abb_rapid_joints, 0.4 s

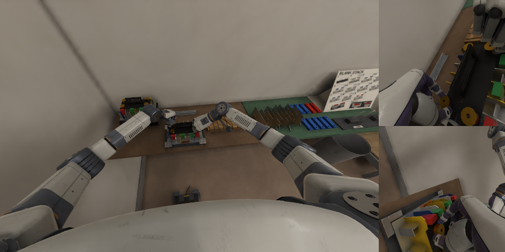R joints 42 33 -55 75 93 -60 -105, 567 -109 103, 38 21 -90, -43 90 3, 8, tips 14 29 124, 17 61 126, 6 44 68, -10 40 60, -21 40 55. L joints 46 21 -61 73 45 -49 6, 630 44 103, 2 -1 -100, -79 62 -2, 10, tips 17 -29 124, 15 -63 125, 7 -45 63, -10 -43 55, -22 -42 50. Torso joints 892. Base. Head -7 53. Camera 122 -9 745, 59 -7 -80, -12 -99 0
T_ROB_R: MoveAbsJ [41.7,32.7,-55.1,75.5,92.6,-60.3,-104.9], vmax, fine, tool0;
T_ROB_R: g_MoveTo 8.2;
T_ROB_R: Set_thumb [13.7,29.0,123.9];
T_ROB_R: Set_index [16.7,60.9,126.0];
T_ROB_R: Set_middle [6.5,43.5,67.8];
T_ROB_R: Set_ring [-9.8,40.3,60.1];
T_ROB_R: Set_little [-21.3,39.7,54.6];
T_ROB_L: MoveAbsJ [46.1,20.7,-60.5,73.4,44.7,-49.0,6.3], vmax, fine, tool0;
T_ROB_L: g_MoveTo 9.6;
T_ROB_L: Set_thumb [16.8,-29.4,123.9];
T_ROB_L: Set_index [15.1,-63.4,125.4];
T_ROB_L: Set_middle [6.9,-44.6,63.1];
T_ROB_L: Set_ring [-9.7,-43.5,55.4];
T_ROB_L: Set_little [-21.9,-41.7,50.5];
Set_torso [892.1];
Set_base [0.0,0.0,0.0];
Set_head [-6.8,53.3];

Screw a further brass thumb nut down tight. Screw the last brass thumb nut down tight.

T_ROB_R: MoveAbsJ [39.5,34.3,-54.9,80.1,87.3,-53.2,-94.3], vmax, fine, tool0;
T_ROB_R: g_MoveTo 0.0;
T_ROB_R: Set_thumb [20.9,58.5,111.7];
T_ROB_R: Set_index [21.3,29.4,111.2];
T_ROB_R: Set_middle [6.5,43.6,63.3];
T_ROB_R: Set_ring [-9.7,41.4,57.3];
T_ROB_R: Set_little [-20.9,40.4,51.6];
T_ROB_L: MoveAbsJ [46.4,20.7,-60.6,72.8,45.7,-48.8,5.0], vmax, fine, tool0;
T_ROB_L: g_MoveTo 0.0;
T_ROB_L: Set_thumb [6.4,-57.8,111.8];
T_ROB_L: Set_index [21.1,-31.5,110.4];
T_ROB_L: Set_middle [6.9,-44.7,63.0];
T_ROB_L: Set_ring [-9.8,-43.7,55.3];
T_ROB_L: Set_little [-21.6,-41.7,50.5];
